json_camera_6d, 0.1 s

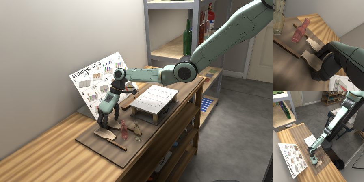R -142 167 1063, -2 82 57, -62 44 -65, 65, tips 19 14 148, 31 98 150, 8 98 150, -14 48 80. Base. Camera 697, -10 -86 -50
{"arm": {"position": [-0.142, 0.167, 1.063], "rotation": [0.783, 0.368, -0.502, -0.622, 0.441, -0.647], "gripper": 0.065, "thumb": [0.019, 0.014, 0.148], "index": [0.031, 0.098, 0.150], "middle": [0.008, 0.098, 0.150], "ring": [-0.014, 0.048, 0.080]}, "base": [0.000, 0.000, 0.000]}

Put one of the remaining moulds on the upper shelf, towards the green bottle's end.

{"arm": {"position": [-0.142, 0.168, 1.064], "rotation": [0.783, 0.367, -0.502, -0.622, 0.443, -0.646], "gripper": 0.061, "thumb": [0.019, 0.018, 0.148], "index": [0.031, 0.095, 0.150], "middle": [0.008, 0.095, 0.150], "ring": [-0.014, 0.048, 0.080]}, "base": [0.000, 0.000, 0.000]}
